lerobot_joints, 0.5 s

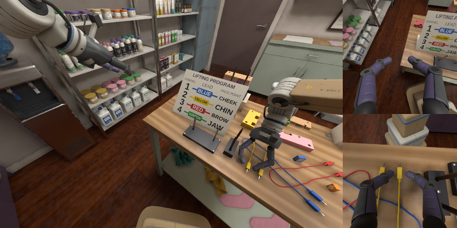R joints 108 23 -136 71 -70 64 69, 346 -255 15, -56 32 -76, 49 87 0, 26, tips 0 -22 146, 0 21 146. L joints 146 45 -106 119 -68 3 -117, 480 238 291, 70 -17 -70, -25 -97 0, 36, tips 0 26 146, 0 -26 147. Torso joints 406. Base. Camera 113 12 460, 72 10 -69, 14 -99 0
{"right_j1.pos": 107.6, "right_j2.pos": 22.8, "right_j3.pos": -136.0, "right_j4.pos": 70.8, "right_j5.pos": -70.1, "right_j6.pos": 64.0, "right_j7.pos": 68.9, "right_grip.pos": 21, "right_thumb_x.pos": 0.0, "right_thumb_y.pos": -21.6, "right_thumb_z.pos": 145.9, "right_index_x.pos": 0.0, "right_index_y.pos": 21.1, "right_index_z.pos": 146.3, "left_j1.pos": 146.2, "left_j2.pos": 45.2, "left_j3.pos": -106.5, "left_j4.pos": 119.3, "left_j5.pos": -68.2, "left_j6.pos": 2.6, "left_j7.pos": -116.7, "left_grip.pos": 28, "left_thumb_x.pos": 0.0, "left_thumb_y.pos": 26.5, "left_thumb_z.pos": 145.9, "left_index_x.pos": 0.0, "left_index_y.pos": -26.0, "left_index_z.pos": 146.5, "t1.pos": 406.0, "forward.pos": 0.0, "left.pos": 0.0, "turn_left.pos": 0.0}

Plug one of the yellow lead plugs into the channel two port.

{"right_j1.pos": 107.6, "right_j2.pos": 22.8, "right_j3.pos": -135.9, "right_j4.pos": 70.9, "right_j5.pos": -70.1, "right_j6.pos": 63.8, "right_j7.pos": 68.9, "right_grip.pos": 9, "right_thumb_x.pos": 0.0, "right_thumb_y.pos": -13.2, "right_thumb_z.pos": 146.1, "right_index_x.pos": 0.0, "right_index_y.pos": 13.8, "right_index_z.pos": 146.3, "left_j1.pos": 146.2, "left_j2.pos": 45.2, "left_j3.pos": -106.5, "left_j4.pos": 119.2, "left_j5.pos": -68.2, "left_j6.pos": 2.6, "left_j7.pos": -116.8, "left_grip.pos": 28, "left_thumb_x.pos": 0.0, "left_thumb_y.pos": 26.6, "left_thumb_z.pos": 145.9, "left_index_x.pos": 0.0, "left_index_y.pos": -26.1, "left_index_z.pos": 146.5, "t1.pos": 405.9, "forward.pos": 0.0, "left.pos": 0.1, "turn_left.pos": 0.0}
